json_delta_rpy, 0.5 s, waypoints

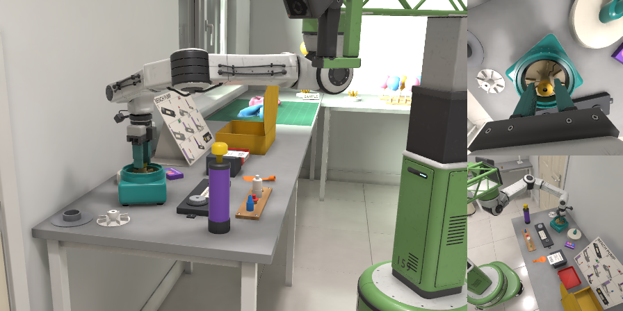R 787 -307 122, 0 0 -100, -60 -80 0, 37. Base. Camera 989 1174 537, -31 -92 -26, -95 32 1

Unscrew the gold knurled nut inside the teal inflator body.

{"arm": {"position": {"x": 0.3, "y": 0.1, "z": 0.1}, "rotation": {"roll": 0.0, "pitch": 0.1, "yaw": -16.8}, "grip": 0.00}, "base": {"forward": 0.2, "left": -0.2, "turn_left": 0.0}}
